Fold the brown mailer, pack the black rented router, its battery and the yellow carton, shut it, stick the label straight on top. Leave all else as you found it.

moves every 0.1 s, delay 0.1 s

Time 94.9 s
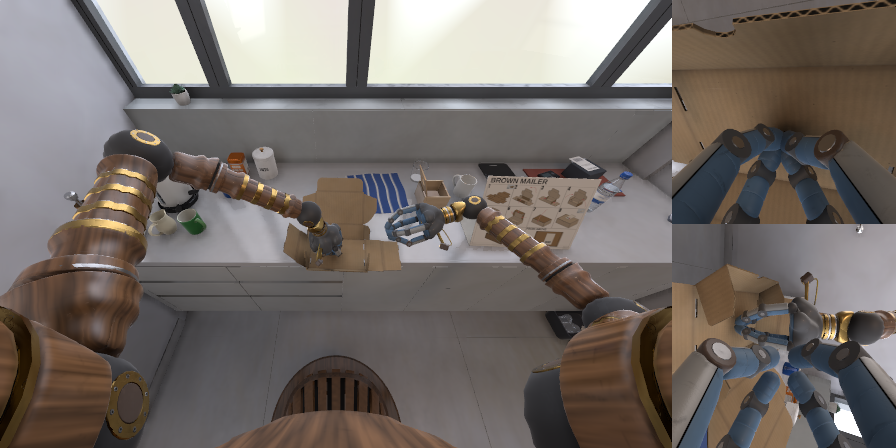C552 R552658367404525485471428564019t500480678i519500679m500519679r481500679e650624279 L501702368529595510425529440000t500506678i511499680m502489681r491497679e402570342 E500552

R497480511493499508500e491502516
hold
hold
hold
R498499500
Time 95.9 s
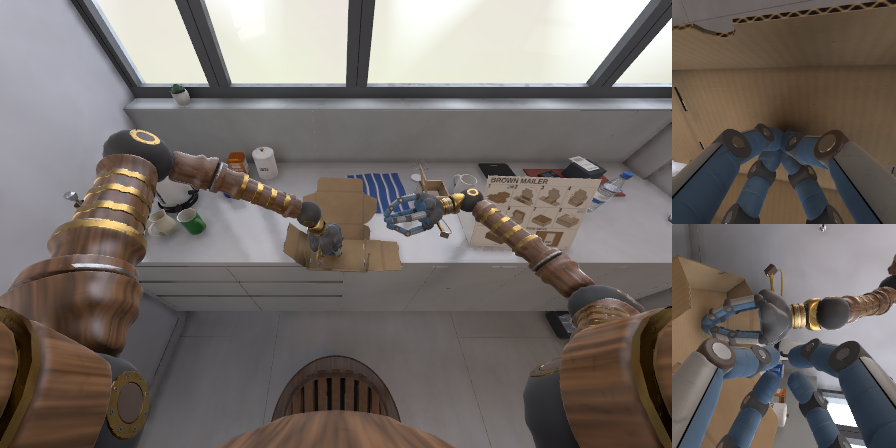C552 R550652370403517483476430568019t500480678i519500679m500519679r481500679e647624283 L501702368529595510425529440000t500506678i511498680m502489681r491497679e402570342 E500552

hold
hold
hold
Rt500492504i508500503m500508503r492500503
Rt500462508i540500508m500540508r460500508
Rt500418501i575500504m500576504r424500504
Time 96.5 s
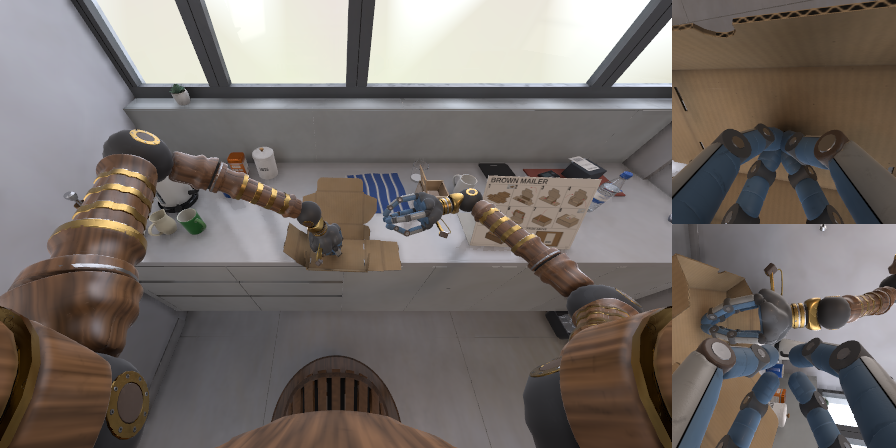C552 R550652370403517483476430568040t500470683i529500682m500529682r471500682e647625283 L501702368529595510425529440000t500506678i511498680m502489681r491497679e402570342 E500552

Rt500405485i600500486m500600486r400500486
Rt500424476i585500475m500585475r415500475
Rt500458478i553500476m500553476r448500477 Lt500475482i461502469m499542467r539503470
Rt500481487r477500486 Lt500476482r538502470
Rt500490492i508500494 Li462503469m500541467
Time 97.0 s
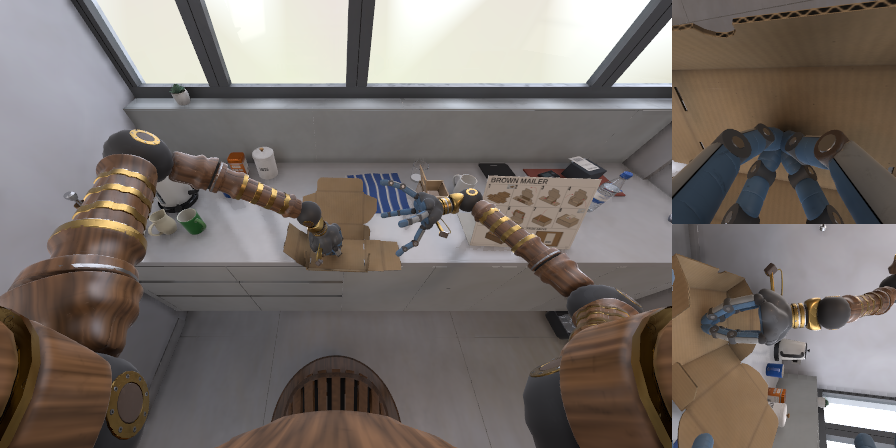C552 R550652370403517483476430568196t500370666i635500664m500636663r365500664e647624283 L501702368529595510425529440000t500506678i511499680m502489681r491497679e402570342 E500552

Lr537501470
Lr538502470
hold
R496512505 L501511498m499541467
R490531513e482511517
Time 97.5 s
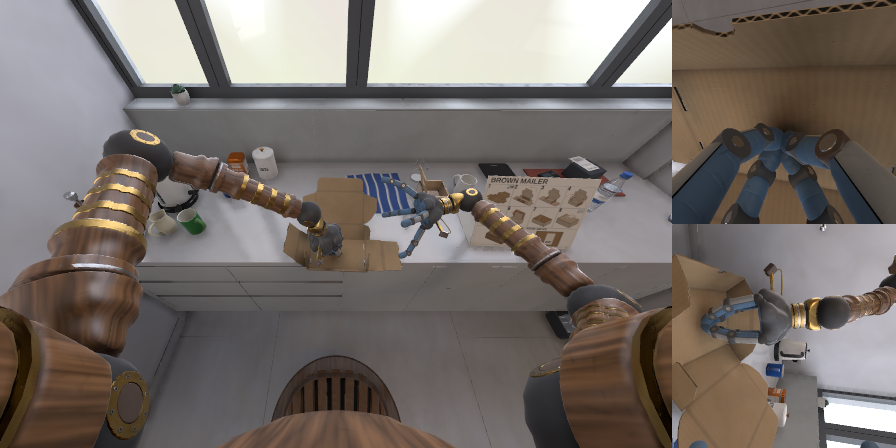C552 R549654371403517483476430568196t500363659i638500662m500638662r362500662e646625284 L501702368529595510425529440000t500506678i511499680m502489681r491497679e402570342 E500552

R485543517e476514523 Li461502470r539503470
R484545517e474514523 Lt500475483
R481537513e475513519 Li461501470m498542467
R475526508e479510515
R469516504e483508512
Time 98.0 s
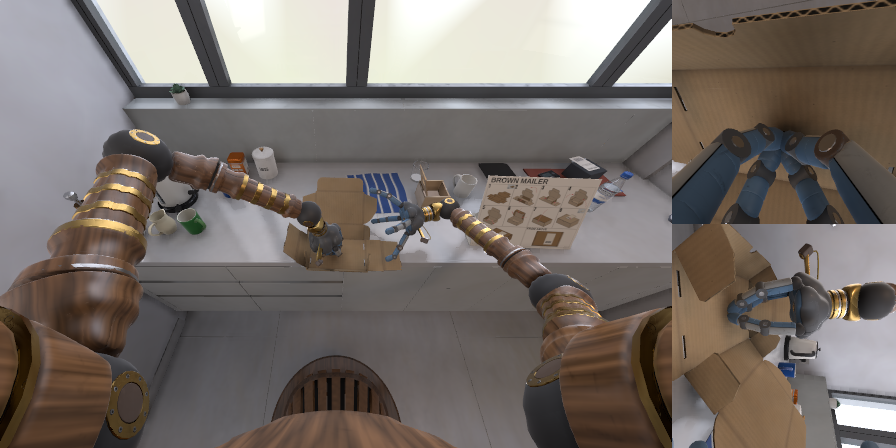C552 R539675378403517483476430568196t500363659i638500662m500638662r362500662e633633294 L501702368529595510425529440000t500506678i511499680m502489681r491497679e402570342 E500552

R466508501e486507509
R474503494e494506500
R487501484e504506489
R496500478e509506482
R499499476e509506481
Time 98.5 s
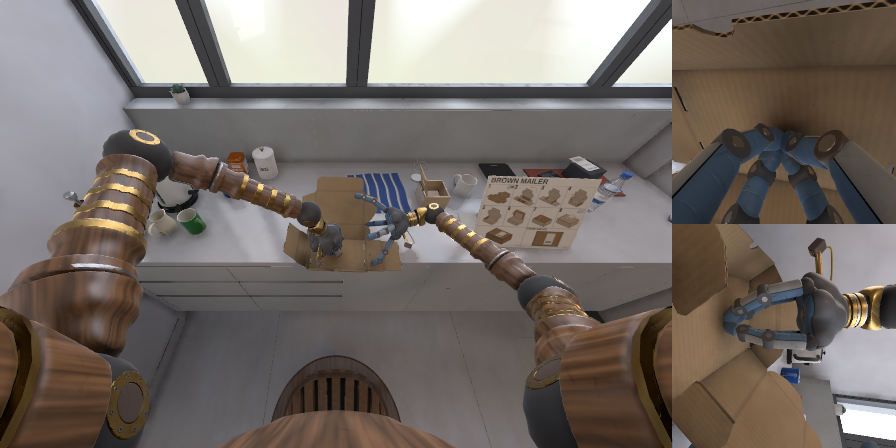C552 R529677373403517483476430568196t500363659i638500662m500638662r362500662e632636291 L502702368529595510425529440000t500506678i511499680m502489681r491497679e402569342 E500552

R498500476500501500500e509506479
R496501478500503500500e509507476
R492501485500508500500e507510472
R487501493499513501500t500501501i499500501e504513469
R488499498499513501500i498500501m500499501r502499502
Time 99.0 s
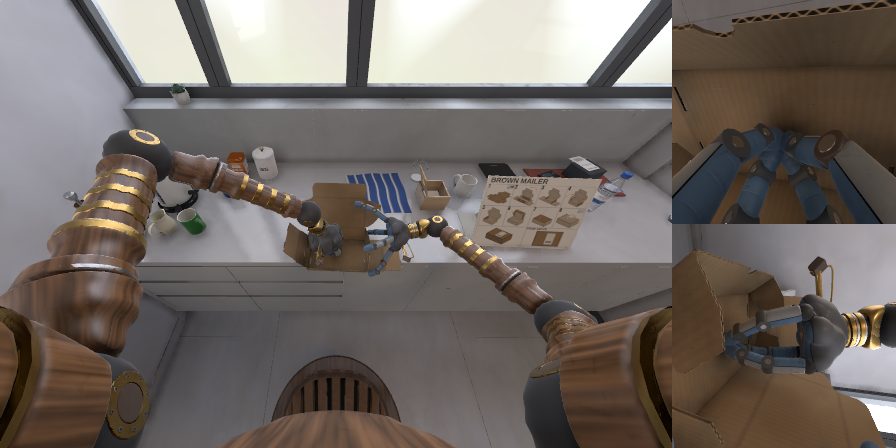C552 R525677365402518496485430570196t500363659i638500662m500638662r361501661e637641276 L501702368529595510425529440000t500506678i511499680m502489681r491497679e402570342 E500552

R493497500500508500500t500506504i491500506m500491506r510499507
R497496501500503500500t500513507i480500511m500480511r521499512
R500495501500501501500t500521510i467500515m500466515r536499517
R501494500501500501500t500520509i466500513m500466513r537500516
R500494499t500523511i465500509m500469508r540499513
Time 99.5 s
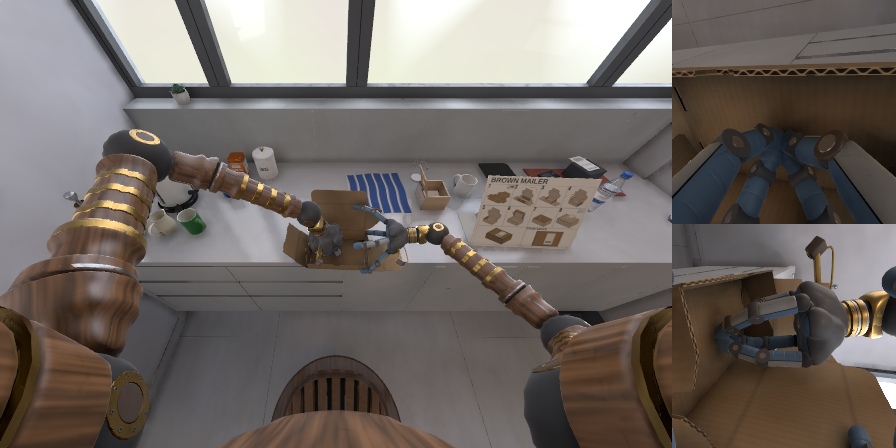C552 R524676366402518504490429569196t500380668i608500677m501607677r379501671e638642271 L501702368529595510425529440000t500506678i511499680m502489681r491497679e402569342 E500552

R499494500t500523512i472500506m499478505r536498511
R499494499500499501500t500514508i490500503m499496502r523496508
R499493499t500505502i505500500m500505500r509498504
R499494500501500501500t500502499i509500497m500505498r501500501
Rt500508502i502500497m500498498r508500505
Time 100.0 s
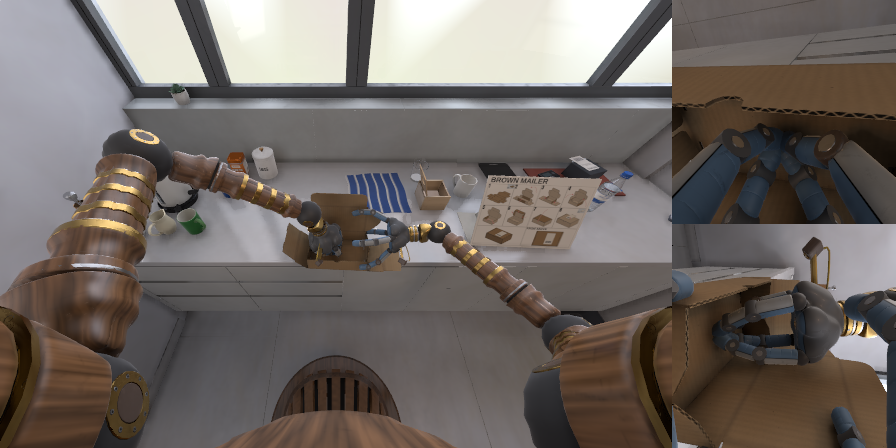C552 R525674366402517504490428569190t500384672i592500680m500594680r383502673e638642271 L501702368529595510425529440000t500506678i511499680m502489681r491497679e402569342 E500552

R501498500t500512505i493500498m500491498r512500507
R502500500t500514507i493500499m500493499r515500508
R501501500t500518508i491500500m500490500r520499508
R501501500t500514506i499500500m500499500r519498508
R501501501t500514504i499500500m500498500r524495507
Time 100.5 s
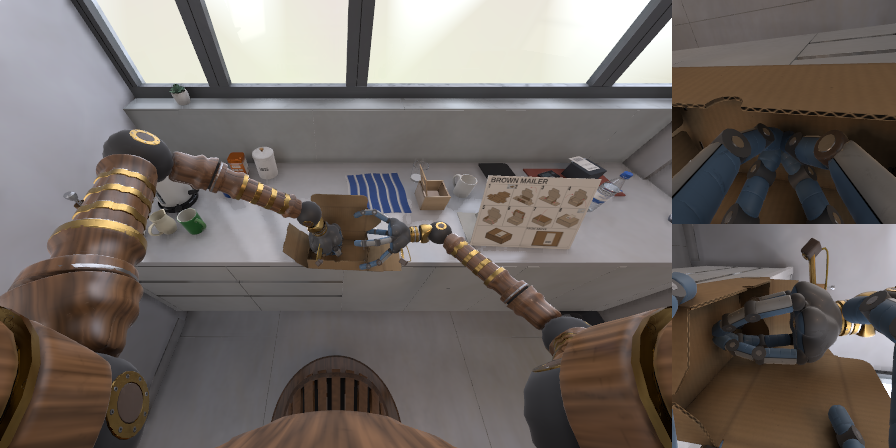C552 R526675366402517503490429570174t500389676i583500679m500583679r385507675e638642271 L501702368529595510425529440000t500506678i511499680m502489681r491497679e402570342 E500552

R501501501t500518506m500501500r525494509
R501502500t500518504i498500500m500499500r527494507
R502503500t500521507i499500500m499500500r529493509
R502504500t500515504i505500500m500506500r525490508
Rt500515504i506500500r525487508
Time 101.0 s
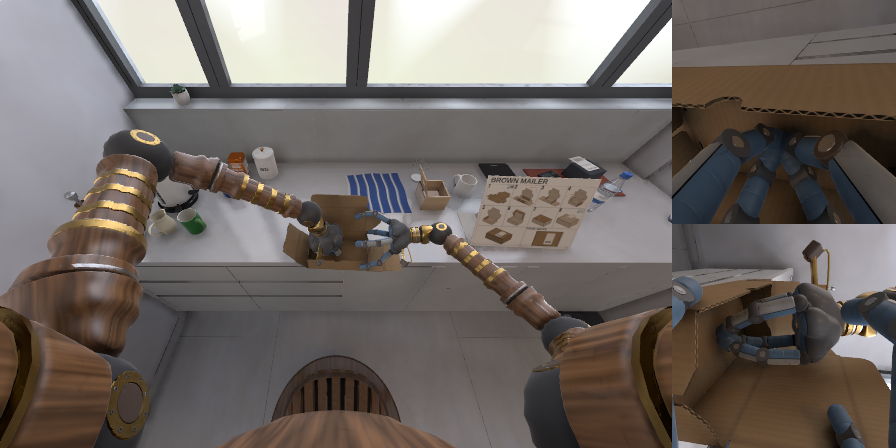C552 R527676365401517503490430570171t500393678i583500679m500584679r389514676e638642271 L502702368529595510425529440000t500506678i511499680m502489681r491497679e402570342 E500552

Rt500515503m500506500r526484508
Rt500516504m500504500r527482508
Rm500504500r528480508
Rt500517504r529478508
Rt500516504m500502499r530477508
Rt500517504r531475508
Rt500516504r532474508
Rt500517504m500500499r533473508
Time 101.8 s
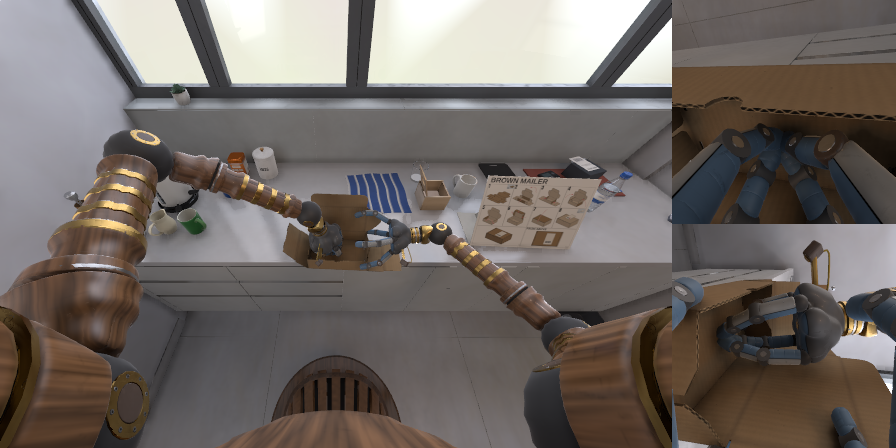C552 R527675366401517503490429570178t500392678i588500679m501589678r389511676e638642271 L502702368529595510425529440000t500506678i511499680m502489681r491497679e402570342 E500552

Rt500516504r534471508
Rt500517505r535470508
Rt500516504m499500500r536469507
Rt500518504r537468507
Rt500518505m499501501r538467507
Rr539466507
Rr540464507
Rm499500500r541463506
Rr542462506
Rm499499500r543461506
hold
Rm500499500r544461506
Rr545461505
Rr546461505
hold
Rr547461505
Rr548461505
Rr549461505
hold
Rr550461505
Rm499500500r551461505
hold
Rr551461504
hold
Rr552461504
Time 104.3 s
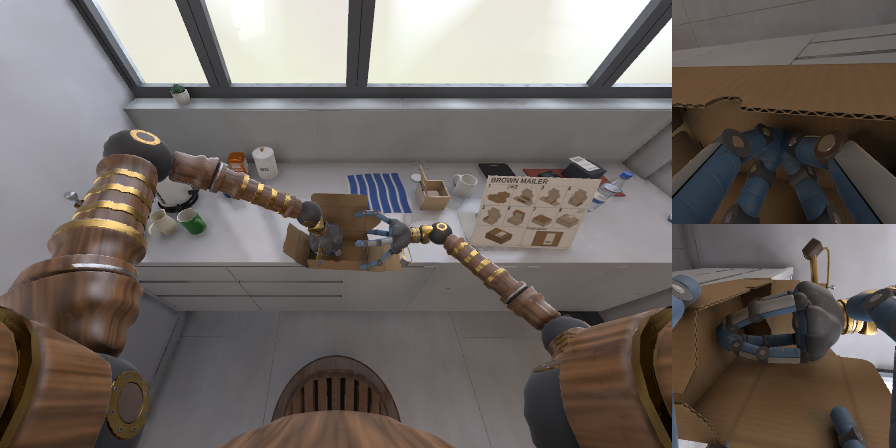C552 R527676366401517503490430571179t500390677i588500679m501589679r391511677e638642270 L502702368529595510425529440000t500506678i511499680m502489681r491497679e402570342 E500552

hold
hold
hold
Rm499501499
hold
hold
Rm499501500
hold
hold
Rm499501500
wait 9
Rm500501501
hold
hold
hold
hold
Rt500519505
Rm500499499
hold
hold
hold
hold
hold
Rm500501500
hold
hold
hold
Rm500501500
hold
hold
hold
hold
L501507499t500476484i462501472m498540469r538503472
L501503499t500485490i473501482m498529480r526503483
L501499499t500502498i494501494m498506493r504503495
Rt500519505 L500493499t500503500i499501498m498501497r499503499
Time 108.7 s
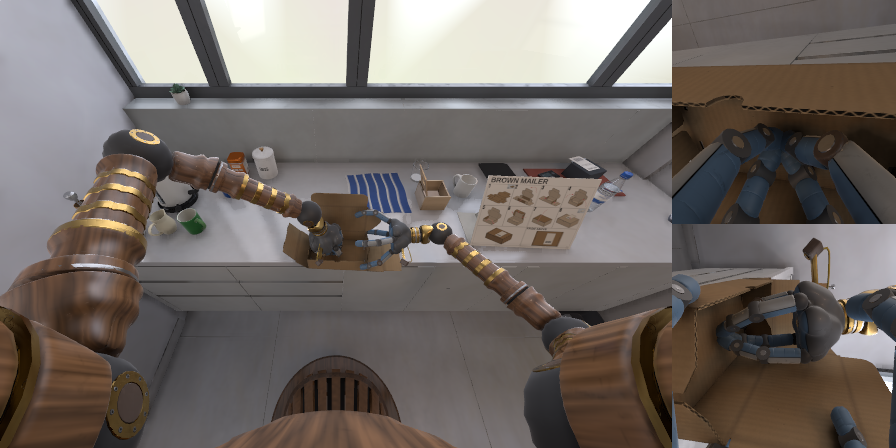C552 R527675365401517504491430571180t500390677i588500679m501589679r393512677e638642269 L502701368529595510425529440000t500508678i511499680m501489681r490497680e402569342 E500552

Rm499501500 L498483498t500508500i504501499m499496498r494503499e498485500
L496472497t500503501i501500500m499499500r498502500e495476498
Rt500521506 L495465496t500503500i501500499m499498499r498501499e492473496
Rm498500500r546459502 L492462496499500499500t500499500i499500500m500501500r501500500e487472493
Rr545459502 L483461497498499496500e474474486
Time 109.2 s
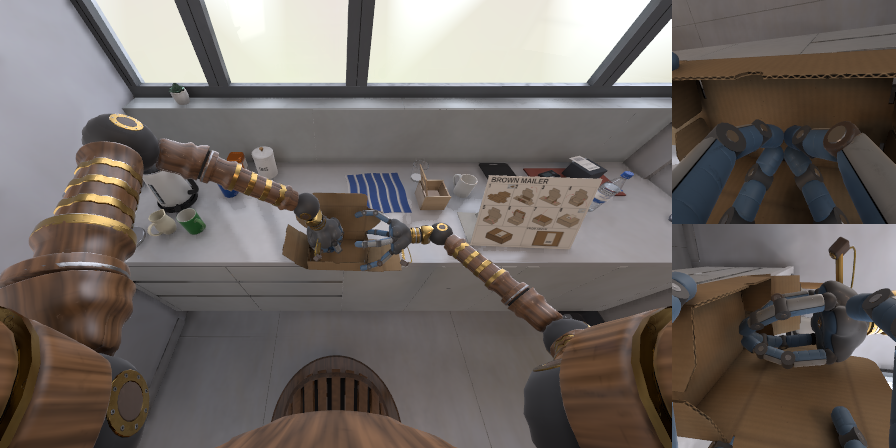C552 R527675365402517504491429570183t500387676i588500679m502589679r396513679e638642269 L500688367529595510426529440008t500514679i514500679m500486679r486500679e397556339 E500552

Rr544459502 L473462498496499492500t500497500i498500500m500503500r503500500e459480477
L464464500494499488500t500495500i495500500m500505500r505500500
Rr543459502 L458468500493499486500t500495500i494500500m500506500r506500500
L454471500493499485500t500494499i494500499m500507499r506500499
Rm498500500r542459503 L453474501493499485500t500496498i495500497m500506497r506500497e439536448
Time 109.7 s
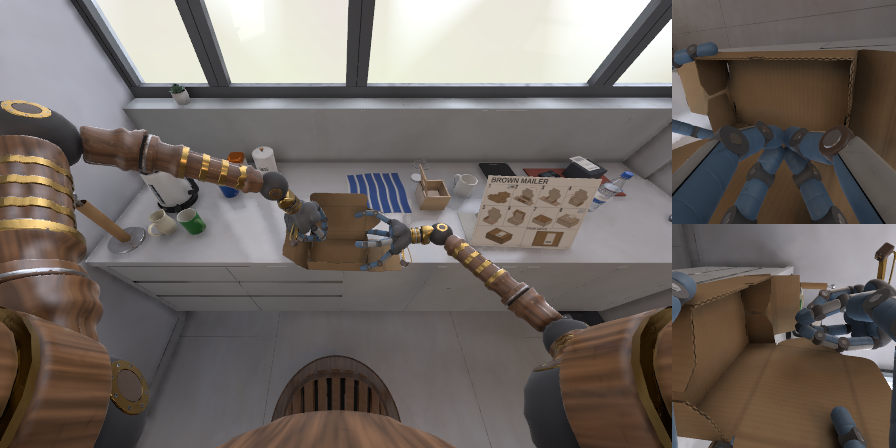C552 R527675365402517504491429570183t500387676i588500679m501589679r397513679e639642269 L481667366548588502434538435004t500511680i512500681m500488681r488500681e368554320 E500552

L451484501494499486500t500493497i491500495m500509495r509500495e447542447
Rr541459503 L448494502496499487500m500509495r509500495e457548448
Rr540459503e498500504 L447504502498500489500e466547451
L448511501499500490500e476545457
Rr539459503 L452518501499500491500e484545463
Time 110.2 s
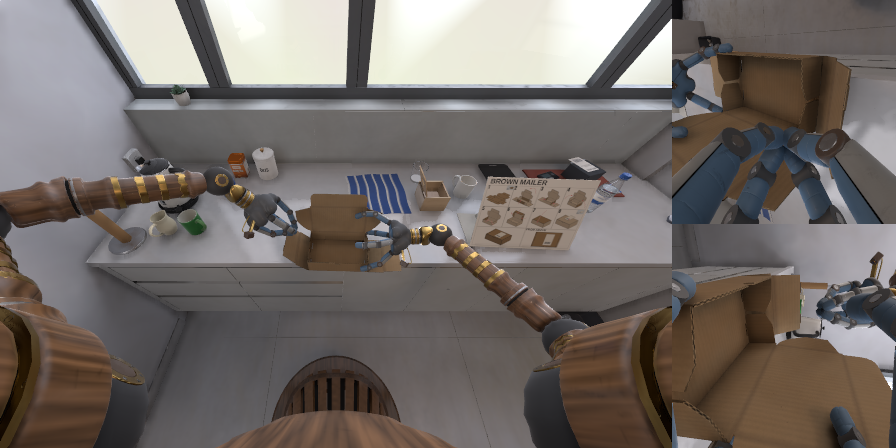C552 R527675365402517504490429570182t500387676i588500679m500589679r396513679e640642270 L454664367566575497444547431002t500510680i512500680m500489681r489500680e346576292 E500552

L458524502500500491500e492544471
Rr538459503 L476535501500500492500i492500496r508500496e501545483
Rm499501499 L493542500500500494500t500495497m501508496e508543494
Rr537459503 L507540499500500496500e512536503
Rm500501499 L515533499500500498500
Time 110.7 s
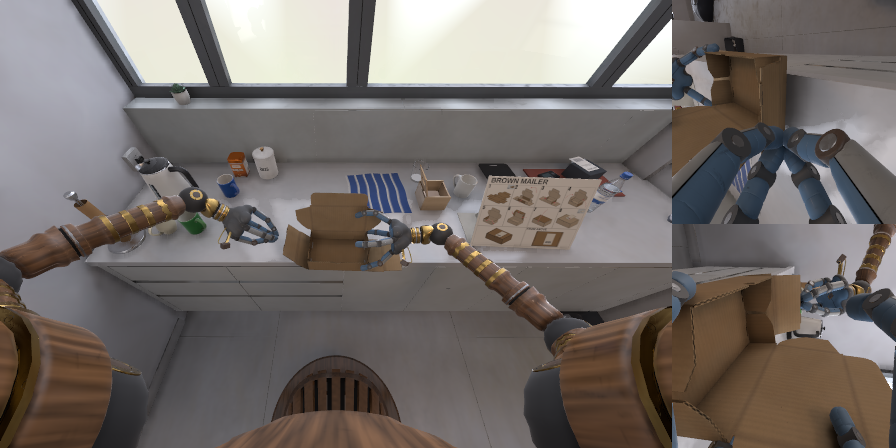C552 R527675365402517504490430570182t500387676i588500679m500588679r396513679e640642270 L443682368576565497451554431002t500510680i512500680m500489681r489499681e346599283 E500552

Rm500502500r536459503 L521520498t500495497
L525507498500500500500r507499496
Rr535459503 L527501498i493500496m500508496e507501513
L527500498e507499514
Rr534459503 L526498498500499499500e507502511
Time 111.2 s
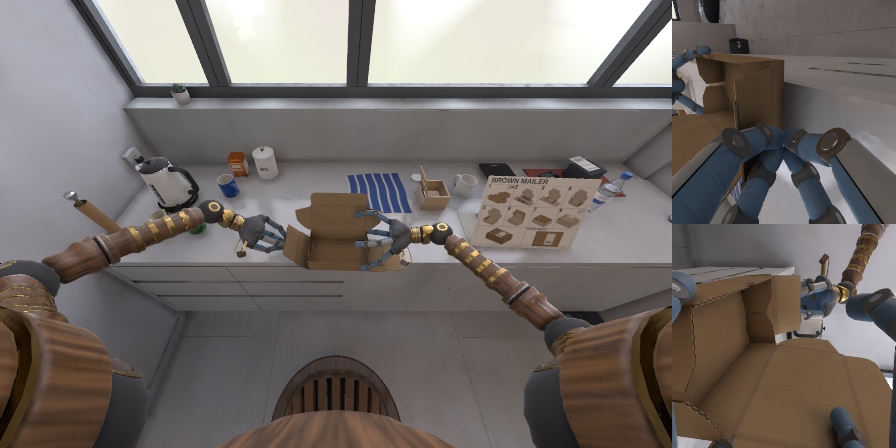C552 R527675365402517504490429570182t500387676i588500679m500589679r396513679e640642270 L455687367577564496452554432002t500510680i512500680m500489681r489499680e350603288 E500552

L526496498500499498500e507506508
Rr533459503 L524494498500500497500t500496497e507506507
Rm500501500 L522491498500500497500m500507496e506505507
L520488498500500497500e504503505
Rr532459503 L519487498500500497500m501507496r507499496e504502505
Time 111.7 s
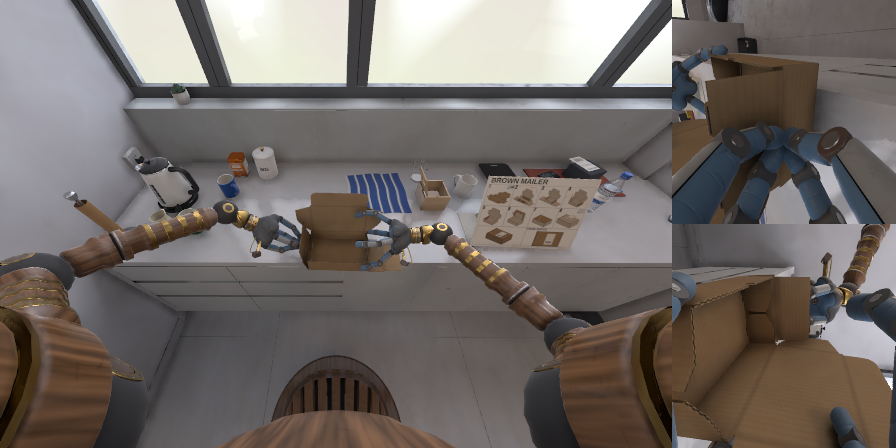C552 R527675365402517504490430570183t500387676i588500679m500589679r396513679e640642270 L468684367579561497454556431002t500511680i511500680m500489680r489500680e353605291 E500552

Rm500501500 L519487499500500497500m501506496e505501507
Rr531459503 L520489498r506499496
L521493498i494498496
L522495498
Rr531459503 L520498498500500501500t500491495i488499493m501513493r512500493
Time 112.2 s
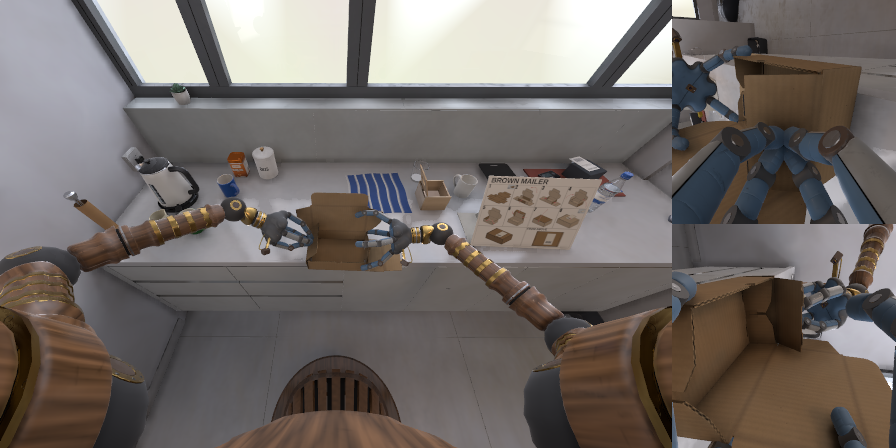C552 R527675365402518504490429570183t500388676i588500679m501590679r395513678e640641270 L478679366581558497456557431002t500511679i512500680m500489680r489500679e355604295 E500552

L516501498501500503500t500482489i474500483m500527483r526500483e506488516
L505505499501500508500t500473481i462500471m500538470r538500471e504476519
Rm499500500 L493507500500500512500i462500471m500538470r538500471e503468520
Rm500499500 L487508500500500512500t500474482i462500471m500538470e503467518
Rr531459504 L487508500501500512500
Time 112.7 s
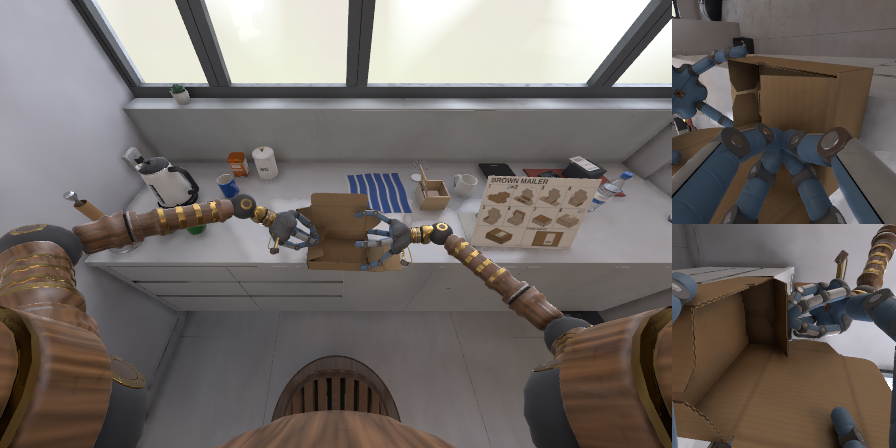C552 R527676365402517504490429570182t500388676i588500679m501590679r394513678e639642270 L479681366572570497448551431000t500508678i510499679m501490679r491499678e357591305 E500552

L489508500501500512500
Rr531459504 L492508499500500512500r537501471
L498508499500500515500t500474482m499539470r538501471
L504507498501500518500i461501470
Rr533460504 L508507498500500519500r538501471e546448544
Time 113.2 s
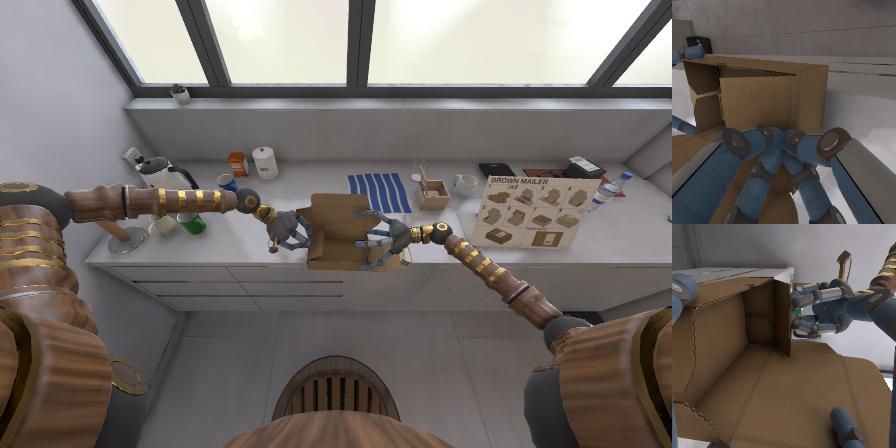C552 R527676365402517503490430570181t500389677i588500679m501589679r392512678e639641271 L475684367555584498438539432000t500508678i510499679m501490679r491499679e365569318 E500552

L508508498500501519500i461501471
Rr535461504 L508510497500501518500
L507511497500500516500e541484526
Rr537461504 L505511497499500510500e525500516
hold
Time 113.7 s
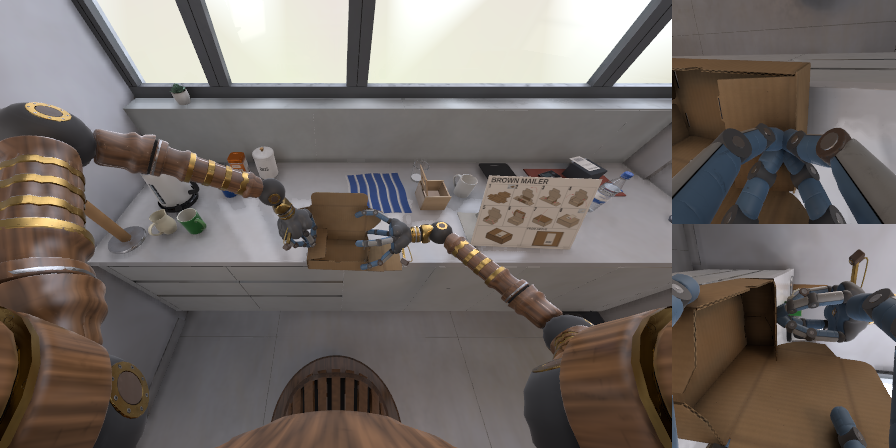C552 R527675366401517503490430571180t500390677i588500679m501589679r390511677e639641271 L477684367527596500429520432000t500508679i510500679m500491679r490499679e385551332 E500552

Rr538461504
Rr539461505
L502511497
Rr540461505
Rr541461505
hold
Rr542460505
hold
Rr543460505
Rr544460505
hold
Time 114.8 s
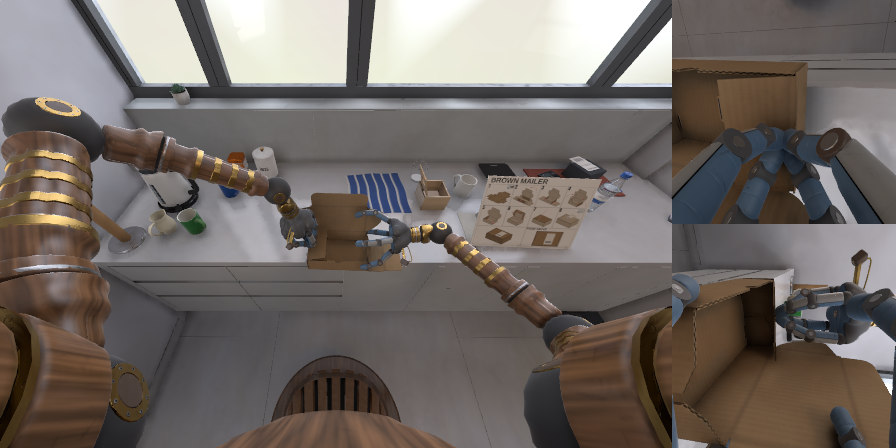C552 R527676366402517503490430571180t500390677i588500679m501589679r391512677e639641271 L477684367526597499429519432000t500508679i510500679m500491679r491499679e385551333 E500552

Rr545460505
hold
Rr546460505
hold
Rr546460505
Rr547460504
hold
Rr548460504
hold
Rr549460504
hold
hold
hold
hold
hold
hold
hold
hold
hold
hold
hold
Rr550460504
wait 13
Rr550460503
hold
Rr551460503
hold
hold
hold
R500500500500500500500
hold
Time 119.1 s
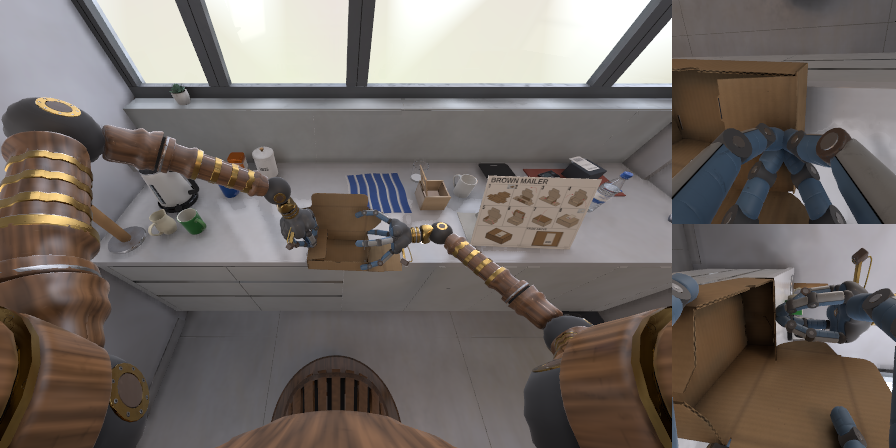C552 R527675366402518503490432572181t500388677i588500679m501589679r393512677e639641271 L477684367526597499429519432000t500508679i510500679m500491679r491499679e385551333 E500552

Rr549460503
R500500498t500521506 L501511497500500500500
hold
R500500500500500500500r548461504
Li462500471r538501471
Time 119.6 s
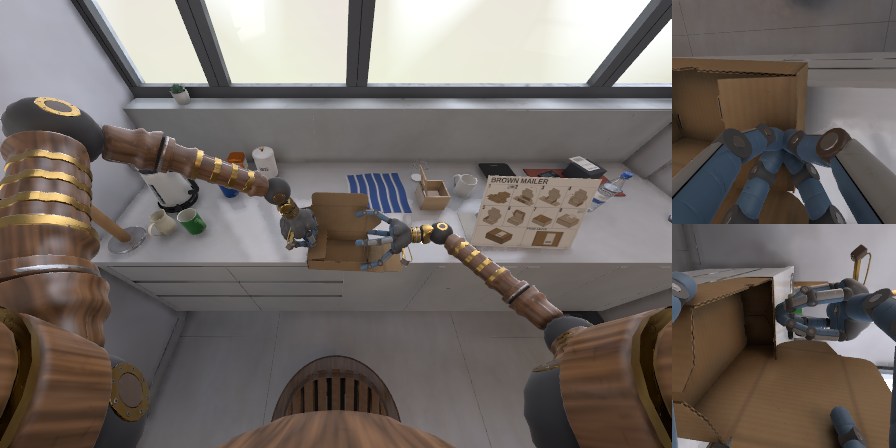C552 R527675366402517504491432573182t500387676i588500679m501589679r394512678e639641270 L477684367526597500429519432000t500508679i510500679m500490679r491499679e385551332 E500552

Lt500474482i463500471m499538471r537502471
Rr546460503 Lt500475482i463499471m498537471
Rt500532510i492500500m499491500r555460501
Rt500526507i498500500m499496500r550459503 Lt500474482
Rt500520504i504500500m499503500r543459502 Li463500471m499538471
R499499499t500513500i513500500m500514500r535459501 Lr538501471
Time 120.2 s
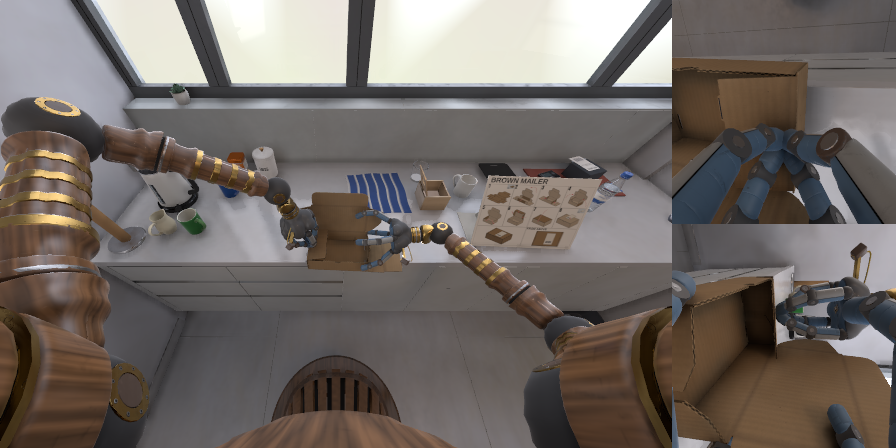C552 R527676366402517504491432573178t500386676i586500679m501584679r395512678e639641270 L477684367526597500429519432000t500508679i510500679m500490679r491499679e385551333 E500552

Rt500507497i517500500m500522499r526460498
Rt500502497i520500499m500526498r514461497 Li462500471
Rt500494494i521500496m499532491r507461496
Rt500492495i520500492m499533485r502465496
Rt500492496i519500489m499532479r498467495 Lm500539470
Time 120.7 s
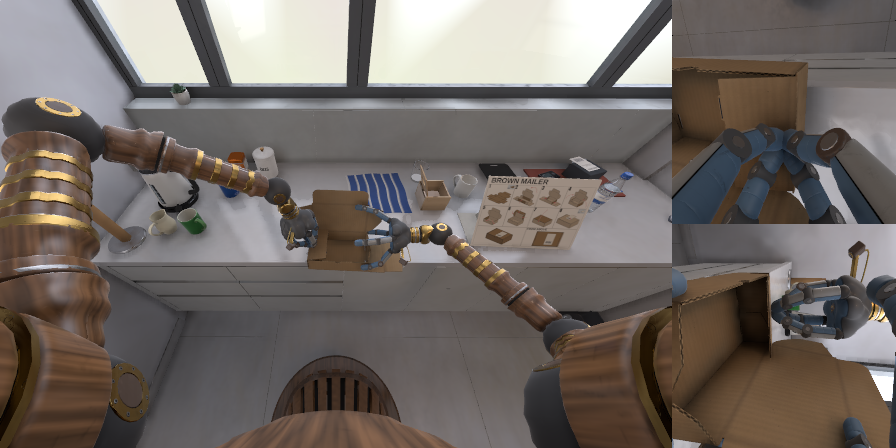C552 R527674366401516506492429570196t500376666i617500674m501626671r390496674e639642270 L478684367526596500429519432000t500508679i510499679m500490679r491499679e385551333 E500552

Rm498525481r494473494 Lt500474482i462501470
Rm498516486r491475493
Rm498508492r492481493
Rt500501500i501500499m498503495r494486494
Rt500503502m498506494r502497500
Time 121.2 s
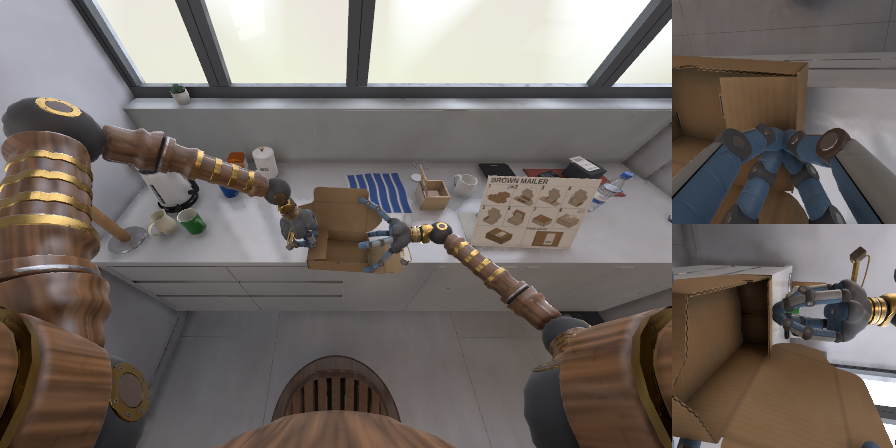C552 R527675366401516504491429570196t500374666i628500667m501636662r373480665e639642270 L477684367526596500429519432000t500508679i510499679m501490679r491499679e385551333 E500552

Rt500505504i489500505m499498501r514515508
Rt500511507i476500510m499488508r528520514
Rt500518508i462500512m499472514r542516515
Rt500511505i481500507m499482510r522501508
Rt500499499i511500496m500506497r495494498
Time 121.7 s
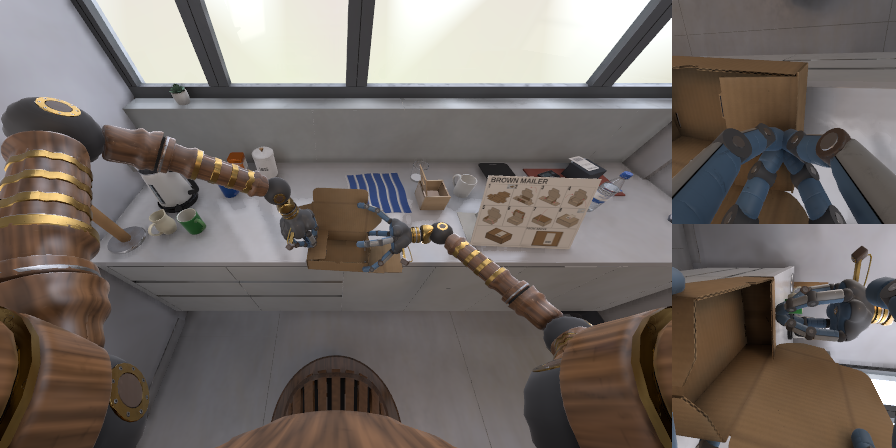C552 R527676366402518504491431572196t500382671i597500679m501614675r389502675e639641270 L477684367526597500429519432000t500508679i510500679m501490679r491499679e385551333 E500552

Rt500493496i528500490m500522488r485486492
Rt500494496i525500490m500522488r485487492
Rt500495496i515500493m499514491r489491493
Rt500496496i508500496m499508495r493497496
Rt500493495i511500494m498506496r488501494
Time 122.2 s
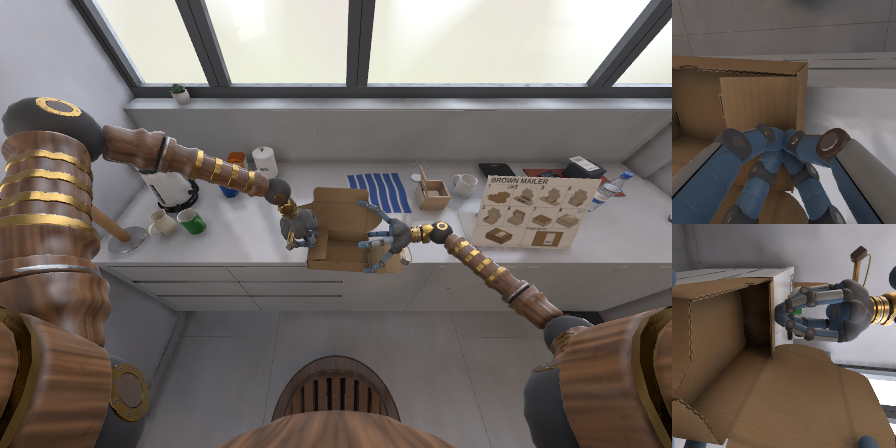C552 R527675366402517503490431572196t500374665i626500668m502634664r372489666e639641271 L477684367526597500429519432000t500508679i510499679m501490679r491499679e385551333 E500552

Rt500492495i511500494m498506496r487504494
Rt500492495r492508496
Ri505500497m497505496r498508499
Rt500497498
Rm497505496r499503499
